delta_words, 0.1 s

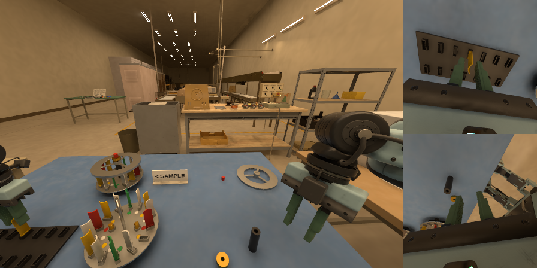R 204 279 195, -24 96 -13, 53 1 -85, 28. L -523 360 270, 0 100 0, 100 0 5, 22. Base. Camera 434, 0 35 94, 100 0 0

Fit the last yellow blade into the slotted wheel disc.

R right 0 L down 7 close 22
